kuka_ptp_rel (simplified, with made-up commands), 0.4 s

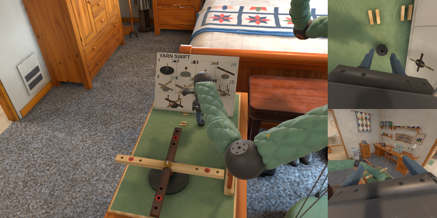R joints 55 35 -21 136 -102 58 -2, 595 -45 667, 37 93 -7, 90 -33 28, 110. L joints 61 40 -77 98 -113 86 53, 776 168 65, 0 0 -100, -5 -100 0, 46. Torso joints 815. Camera 365 1142 964, 42 -66 -62, -86 -50 -6

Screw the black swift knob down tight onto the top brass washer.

R: PTP_REL {A1 -0.02, A2 0.00, A3 0.00, A4 -0.04, A5 0.03, A6 -0.01, A7 -0.05}
L: PTP_REL {A1 -0.11, A2 -0.12, A3 -0.06, A4 -0.23, A5 -0.11, A6 -0.15, A7 -0.07}
